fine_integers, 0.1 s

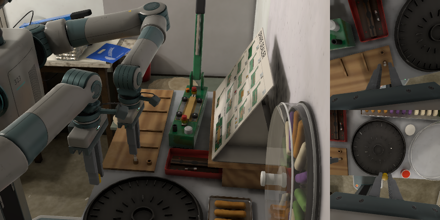R 414 -302 195, 0 0 -100, -12 -99 0, 20. L 456 -23 73, 1 0 -100, -13 -99 0, 24. Base. Camera 689 -1047 870, -10 84 -53, 99 10 -3
41423,-30248,19535,-31329,1947,-20,1971,45634,-2313,7305,-31326,2108,-86,2357,0,0,0

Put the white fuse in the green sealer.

41450,-30226,19535,-31345,1948,-24,926,45553,-2276,6721,-31324,2107,-79,2357,2,-2,0
